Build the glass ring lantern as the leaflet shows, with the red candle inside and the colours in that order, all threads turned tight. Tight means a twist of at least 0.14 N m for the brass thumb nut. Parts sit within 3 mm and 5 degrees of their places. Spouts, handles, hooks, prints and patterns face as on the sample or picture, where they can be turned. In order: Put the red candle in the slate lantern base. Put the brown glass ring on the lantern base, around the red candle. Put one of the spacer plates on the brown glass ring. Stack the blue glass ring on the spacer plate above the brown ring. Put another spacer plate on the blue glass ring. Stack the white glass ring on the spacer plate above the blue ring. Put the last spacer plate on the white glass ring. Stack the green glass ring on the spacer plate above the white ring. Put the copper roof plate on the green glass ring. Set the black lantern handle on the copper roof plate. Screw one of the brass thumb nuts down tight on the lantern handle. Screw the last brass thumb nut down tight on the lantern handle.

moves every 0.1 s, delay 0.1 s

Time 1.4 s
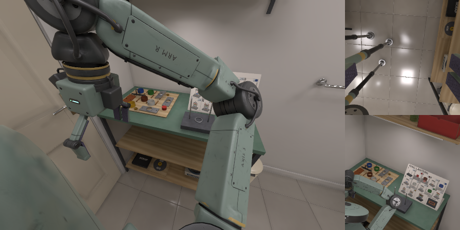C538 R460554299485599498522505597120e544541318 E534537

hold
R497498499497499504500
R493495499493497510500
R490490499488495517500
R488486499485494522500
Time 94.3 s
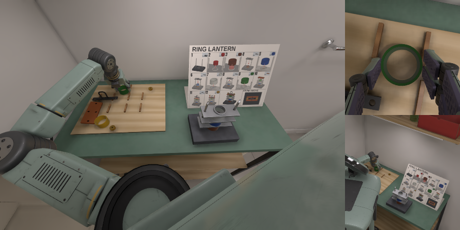C552 R427610387489589544597500524057e408571275 E473552

hold
hold
R500500500500500500493
R503495500500500500504
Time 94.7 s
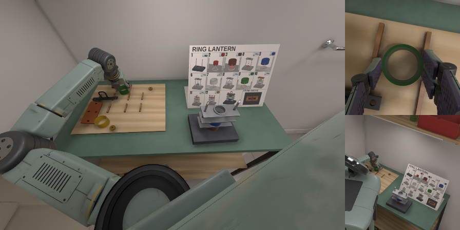C552 R427610387489589544597500524057e408571275 E473552

R507486500
R518476499500503500500
R533469498500506499500
R542468497500508500500
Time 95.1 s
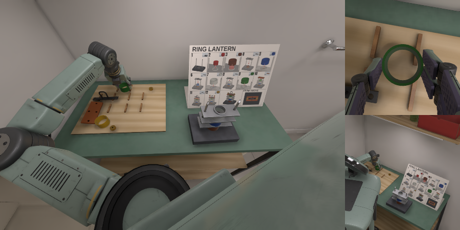C552 R430605387489589544597500522057e408568276 E473552

R547471497500509500500
R550474497500509500500
R551476497500509499500
R550476497500510499500
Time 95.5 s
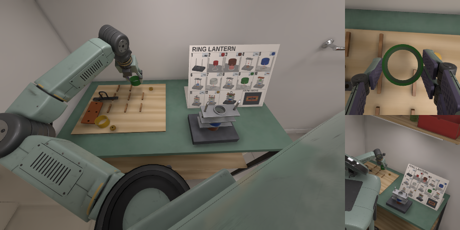C552 R452591385495589545600501509057e411561281 E473552

R550477496500510500500
R551477496500510500500
R552477496500510500500
R551477494500510500500
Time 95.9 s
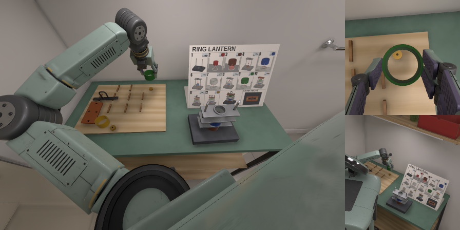C552 R473581384502589545600500494057e416555289 E473552

R551479490500510499500
R550481485500509499500e515491517
R549484480500509500500
R546487474500510500500
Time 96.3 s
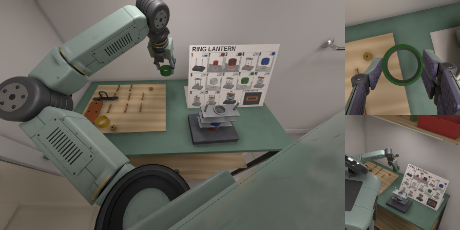C552 R495572379509589545598500480057e423549297 E473552

R544489469500510500500
R541492464500510499500
R538496461500510499500
R535499458499510500500
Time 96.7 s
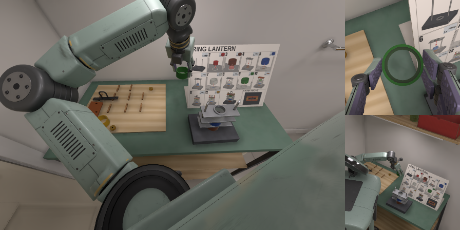C552 R513568365515589543594501466057e428544300 E473552

R534500456499509500500e507495506
R533500455499509500500e508496507
R532500456499510500500
R533501455499510499500
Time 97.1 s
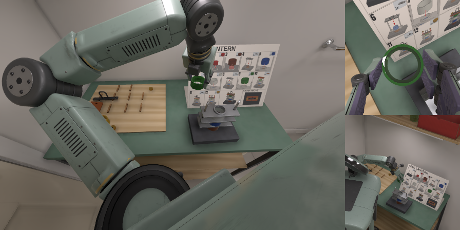C552 R526568349520589541590501456057e431541302 E473552

R533501455500510499500e517499517
R531503457500509500500e522505524
R527505464499507500500e521501520
R520507474499505500500
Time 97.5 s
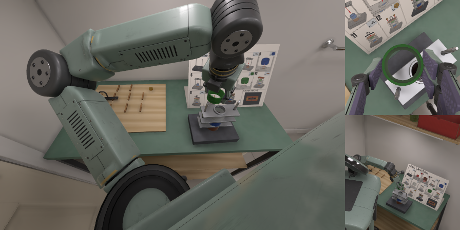C552 R542569328526589538582501442057e438540309 E473552

R512507485
R505506494
hold
hold
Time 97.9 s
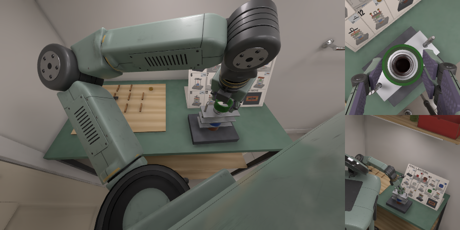C552 R546572322527589537580501440057e443538312 E473552

hold
R499506500
R499512500
R500511500
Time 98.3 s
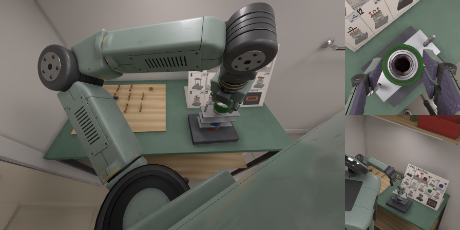C552 R546573322527589536580501440057e442539312 E473552

R500508500
R500506500
R500504500
R500502500
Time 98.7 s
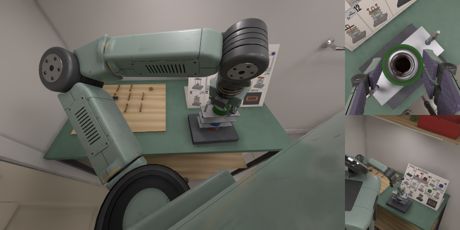C552 R546577322527589536580501440057e442540312 E473552

hold
hold
R500501500500500500510
R500501500500500500507
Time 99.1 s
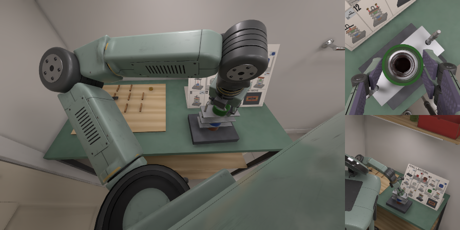C552 R546577322527589536580501440057e442540312 E473552

hold
hold
R500494500
R499483500
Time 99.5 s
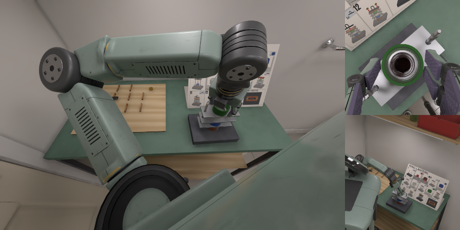C552 R546577322527589536580501440064e442540312 E473552

R495473496500499500500
R487466489499497501500e498488491
R474473485499495503500e490493487
R460492486498494504500
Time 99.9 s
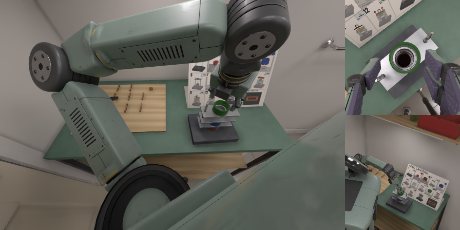C552 R542565319525590537581501442064e441537310 E473552

R450507492497493505500
R445512499497492505500
R446512505497491505500
R446513509497491505500e465516462
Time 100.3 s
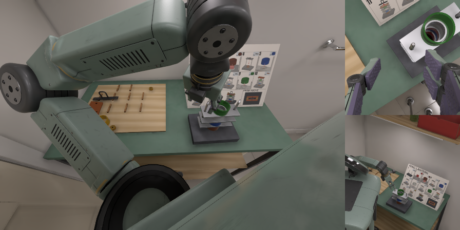C552 R522567316516592536587504451064e429542300 E473552

R446513512496492506500e466506451
R445512512496492506500e470502446
R445511513497491505500e476499444
R447511513497491504500e482502451
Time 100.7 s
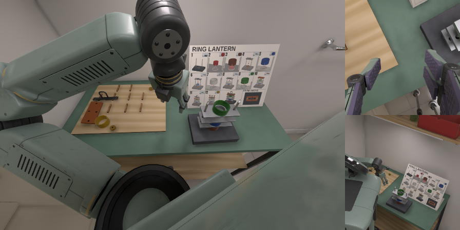C552 R498572321505595532592508461064e415547281 E473552

R448511512497492504500e488499453
R448511512496492505500e490501461
R447511512496492505500e493504470
R446511513496492504500e497497468
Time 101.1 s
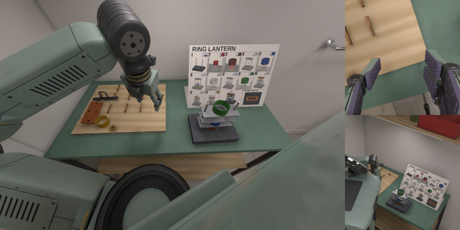C552 R476577326496596527595511472064e409547262 E473552

R446511513497491504500e499496472
R447510513497491505500e498500481
R447511513496492504500
R447511513496492504500
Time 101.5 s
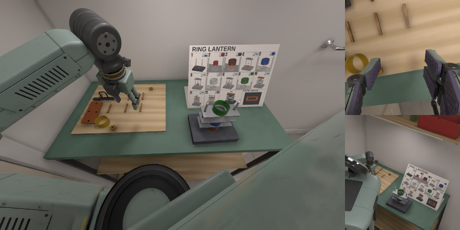C552 R453582331488597521597515483064e408548251 E473552

R447511513496492504500
R447511513496492504500
R447511513496491504500
R447511514496491504500
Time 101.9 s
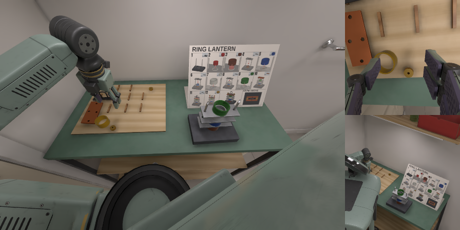C552 R431586336482598512598519493064e407550249 E473552

R449511514496492504500
R447513514496492503500
R452514512496493503500
R459514511497494503500
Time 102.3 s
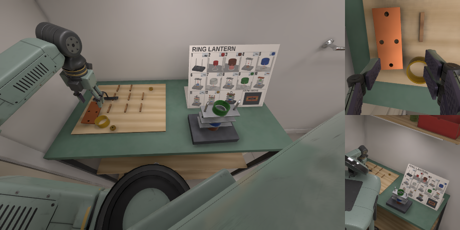C552 R408591341478598503598522504064e407551252 E473552

R471513509498496502500
R484511506
R494508503
hold
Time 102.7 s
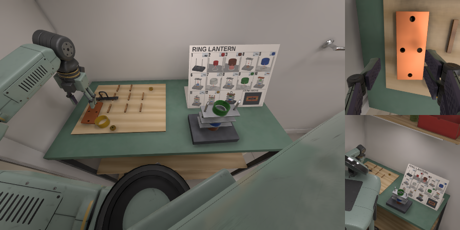C552 R398596344477597499597523508064e407552256 E473552

R500500501500500501500
hold
hold
R501512505500500500507
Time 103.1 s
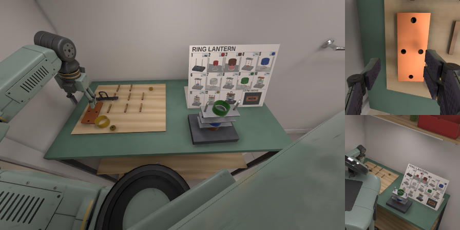C552 R398597344476597499597524508064e407553256 E473552

R502524510499500499500
R502532510
R501531507e497518507
R501523503500500500500
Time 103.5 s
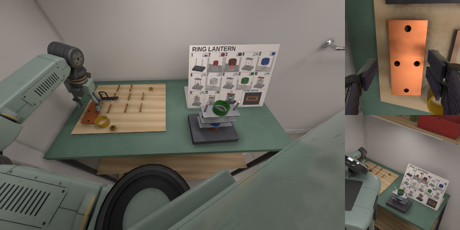C552 R398607347476597498597524508071e406556259 E473552

R501514501
hold
R500501500
hold
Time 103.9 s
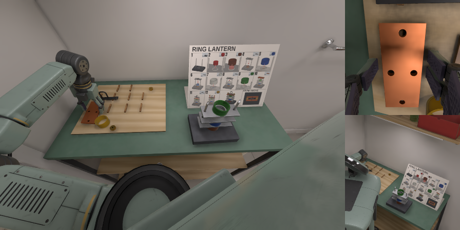C552 R398612348476597498597524508071e405560260 E473552

hold
R500501500500500500476
hold
hold
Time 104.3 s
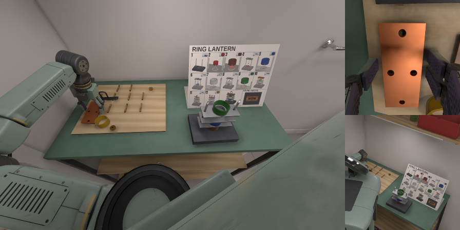C552 R398612348477597498597523507068e405561259 E473552

hold
hold
hold
hold
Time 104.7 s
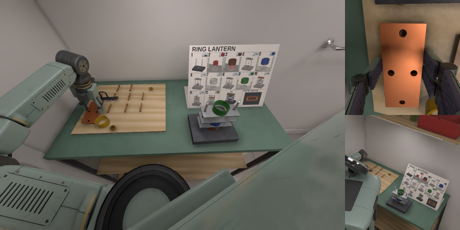C552 R399612348477597498597523507058e405561259 E473552

hold
R499495500
R499485500500501500500
R502470499500504500500
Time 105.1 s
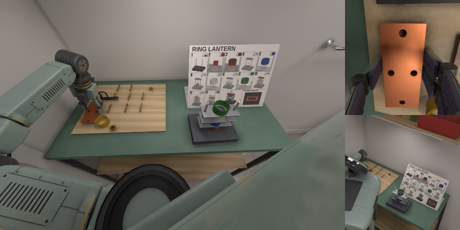C552 R398611348477597498597523507058e406560259 E473552

R506456498500507499500
R512450496500511498500
R520450493500513498500
R528455489499514498500
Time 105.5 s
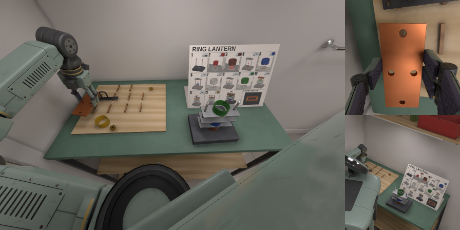C552 R402593347478598502598522495058e407553258 E473552

R536461486499515498500
R543469484499515498500
R546477482499514498500e507480487
R550482481499514497500e507480487
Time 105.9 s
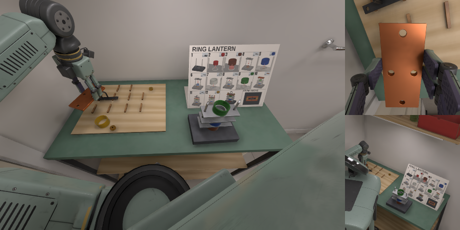C552 R418577341481598505595520474058e409545254 E473552

R552485480499515497500
R550487481498515497500
R550488481498514497500
R551487481498514497500
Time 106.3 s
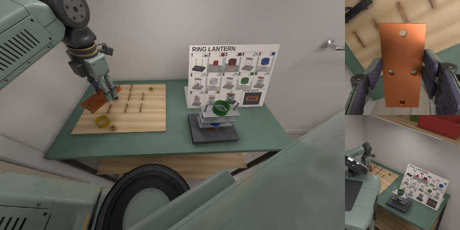C552 R439571333486599508587516454058e411539250 E473552

R553487481498515497500
R552489484498515498500
R553491486498514498500
R555491488498514497500
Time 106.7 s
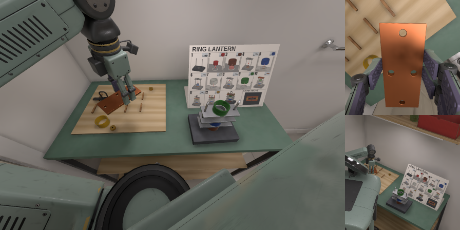C552 R461566326490599508576513436058e413535253 E473552

R555492491498515497500e509494533
R556494493498515498500e512493538
R557497495498515498500
R557498497498514498500
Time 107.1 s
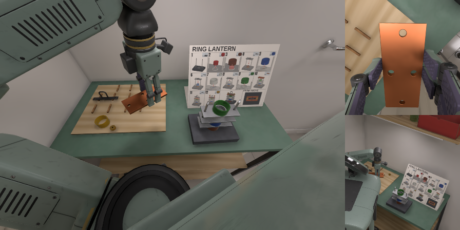C552 R484563322494600507561509421058e417531265 E473552

R556498500498514498500e523493546
R557499502498515498500e527503559
R557500502498515498500e531505558
R556501501498514499500e537506556
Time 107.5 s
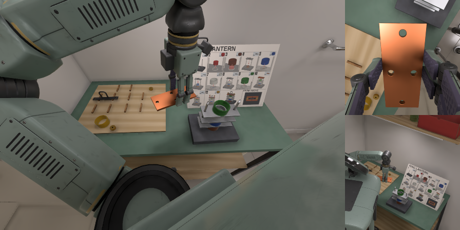C552 R508562322497600505543506410058e427528285 E473552

R557500501498515499500e542502550
R557501502498515499500e545499542
R556501502498515498500e548505541
R553502501498513498500e547508537
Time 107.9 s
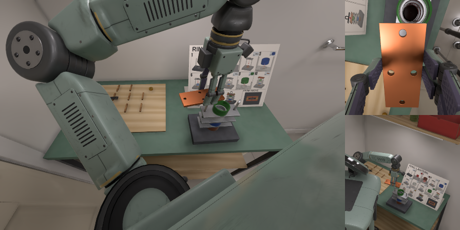C552 R532563322499600502522502403058e444528306 E473552

R546505502499510499500e541503526
R534506501499507499500
R518507501500504499500
R508506501
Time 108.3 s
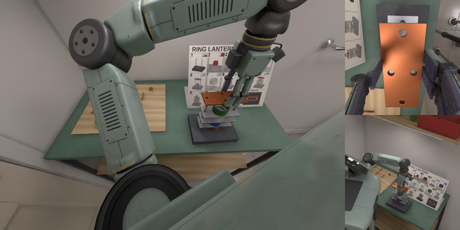C552 R549565323500600500509500400058e462530318 E473552

hold
hold
hold
R500501500
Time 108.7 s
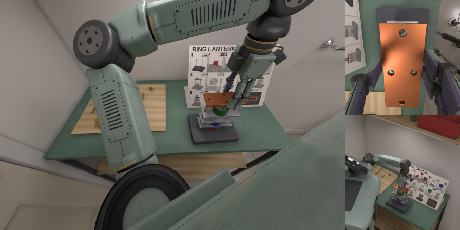C552 R550566323500600500508500400058e463531319 E473552

R500503500
R500504501
R500504501
R500505500
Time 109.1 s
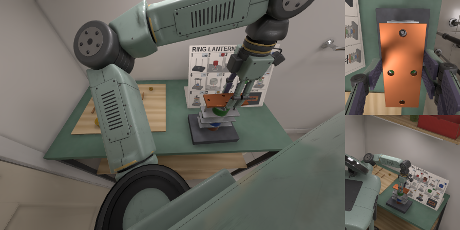C552 R550568323501600500508500400058e463531319 E473552

R499505499
R499505500
R500505500
R500505500
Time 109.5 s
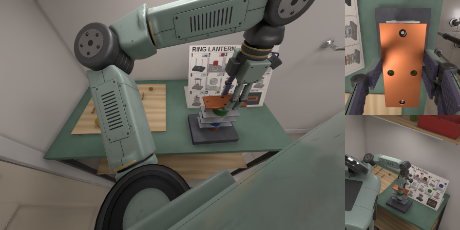C552 R550570323500600500508500400058e463532320 E473552

R500504500
R500504500
R500504500
R500505500
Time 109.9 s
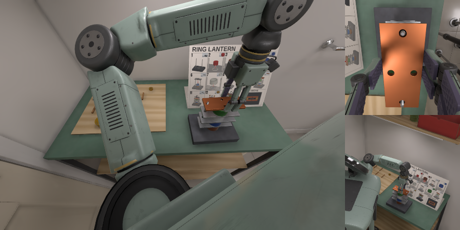C552 R550572323500600500508500400058e462533320 E473552

R500505500
R500503500
R500501500
R500499500
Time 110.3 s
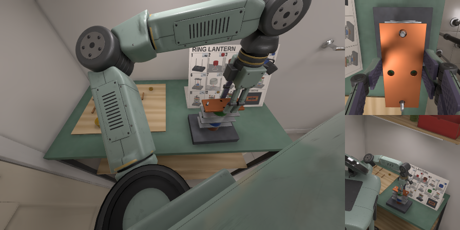C552 R550574323500600500508500400058e462534320 E473552

hold
hold
hold
hold
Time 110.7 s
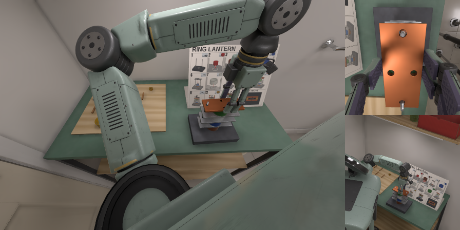C552 R550574323500600500508500400058e462534320 E473552

hold
R500499500500500500510
hold
hold
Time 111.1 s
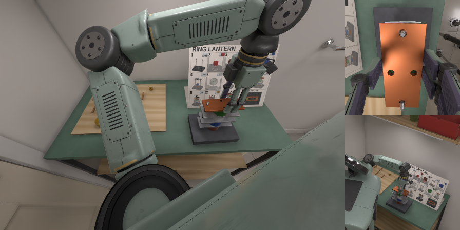C552 R550574323501600500508500400058e462534320 E473552

hold
hold
hold
R499497500
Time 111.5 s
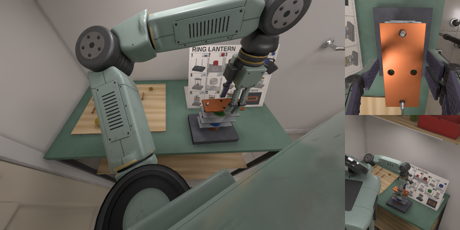C552 R550573323501600500508500400068e462534320 E473552

R498487500
R492478503501497500500
R479474508501490499500
R465477512500483498500
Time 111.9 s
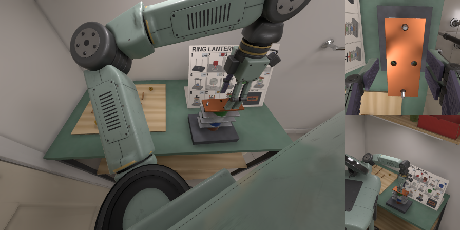C552 R549569324501600501510501400068e461532319 E473552

R457487514500477497500
R454497515501472497500
R455504516501471497500
R456507516502471498500
